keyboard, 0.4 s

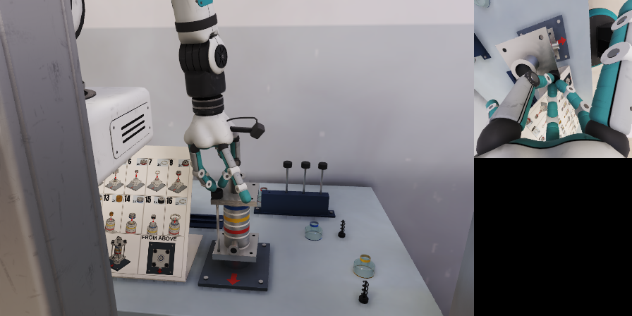R -46 294 677, 6 100 4, -97 7 -22, 6, tips 0 -10 146, 113 -36 129, 7 9 147, -7 8 147, -112 -37 130. Base. Camera 520, 0 34 94, 100 1 0

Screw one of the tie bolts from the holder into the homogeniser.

> a1 f11 q13 l1 x1
